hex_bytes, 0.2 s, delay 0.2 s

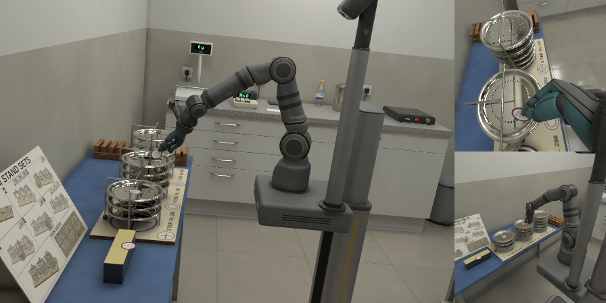R -189 485 1565, -75 62 -22, 32 65 69, 0, tips 13 35 104, 14 44 106, 5 38 56. Base. Camera 1511, 3 29 96, 99 -10 0

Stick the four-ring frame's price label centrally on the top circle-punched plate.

80F81B7FF800800800FFF800800800800800800800800800800800800
